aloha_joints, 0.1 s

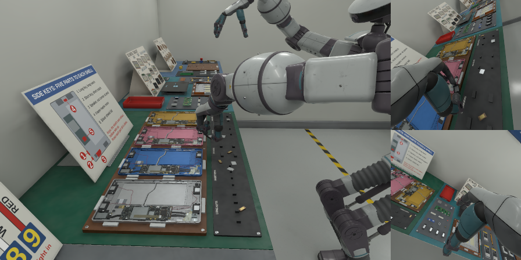R joints 141 75 -65 111 86 -95 35, 648 -418 360, 0 0 -100, 100 0 0, 119, tips 21 -14 152, 30 130 154, 6 130 155. L joints 146 52 -117 113 91 -37 12, 730 123 36, -1 -4 -100, -66 75 -2, 17, tips 24 -32 133, 25 -83 136, 9 -55 81. Torso joints 274. Base. Camera 693 970 444, 9 -91 -41, -100 -10 -1
[2.555, 0.911, -2.047, 1.964, 1.594, -0.645, 0.210, 0.14, 0.024, -0.032, 0.133, 0.025, -0.083, 0.136, 0.009, -0.055, 0.081, 2.452, 1.301, -1.130, 1.942, 1.493, -1.657, 0.615, 1.00, 0.021, -0.014, 0.152, 0.030, 0.130, 0.154, 0.006, 0.130, 0.155, 0.274, 0.000, 0.000, 0.000]

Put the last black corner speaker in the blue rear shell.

[2.502, 0.981, -1.988, 1.867, 1.873, -0.716, -0.245, 0.02, 0.024, -0.034, 0.132, 0.026, -0.079, 0.134, 0.009, -0.055, 0.081, 2.453, 1.300, -1.130, 1.941, 1.493, -1.659, 0.614, 1.00, 0.021, -0.014, 0.152, 0.030, 0.130, 0.154, 0.006, 0.130, 0.155, 0.274, 0.000, 0.000, 0.000]
